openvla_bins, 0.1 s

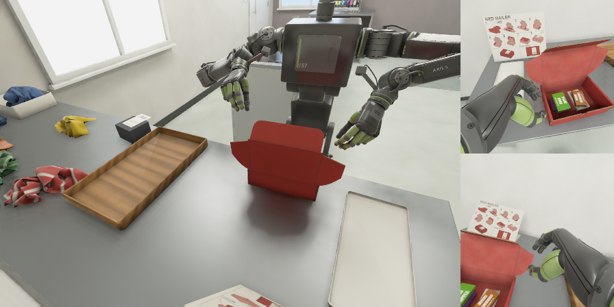R 41 -153 743, 22 98 0, -53 11 -84, 35, tips 15 22 124, 24 72 125, 6 72 125, -10 40 66, -22 39 59. L 349 -44 721, -46 59 67, 31 -60 74, 31, tips 15 -24 124, 23 -70 125, 6 -70 125, -10 -40 65, -22 -39 60. Base. Camera 1450, -6 -80 -60

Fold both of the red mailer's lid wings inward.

121 133 128 131 138 119 93 128 128 128 128 128 128 128 128 128 128 128 128 128 128 128 131 130 113 128 117 130 87 128 128 128 128 127 128 128 128 128 128 128 128 128 128 128 128 128 128
